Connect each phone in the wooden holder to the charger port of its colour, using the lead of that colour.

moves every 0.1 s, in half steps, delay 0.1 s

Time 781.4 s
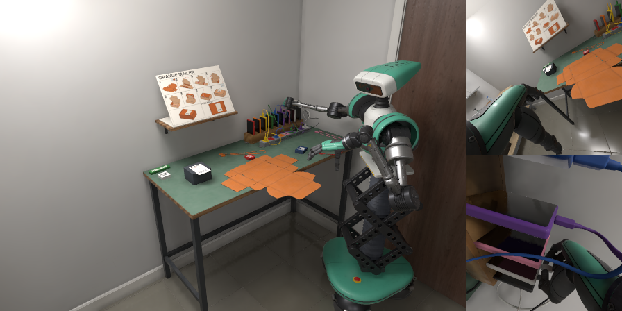C524 R605685867567543560435497576000t515537605i518559608m507545562r490543556l478542551e658665773 L589657572477596515582527449096t515512623i521394624m504394625r487393622l472396602e664686540

hold
hold
hold
hold
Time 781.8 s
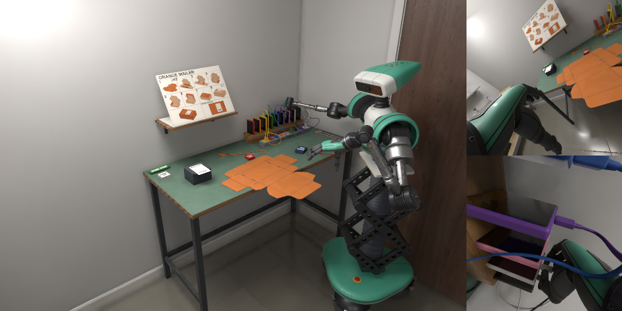C524 R604685867568543560435497576000t516537605i518558608m507545562r490543556l478542551e658665773 L589657572477596515582527449096t515512623i521394624m504394625r487393622l472396602e664686540

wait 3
Rt502508496i502490494
Rt501504498i501495497
Rt500499500i500499500
Ri500501500
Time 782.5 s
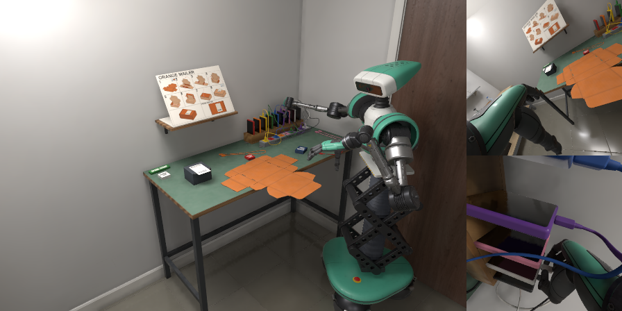C524 R604685867568543560435497576001t515536605i518559607m507545562r490543556l478542551e658665773 L589657572477596515582527449096t515512623i521394624m504394625r487393622l472396602e664686540

Rt500498500i500501500
Rt500498501i500502500
R500498500t501497501i500502499
Rt501498500
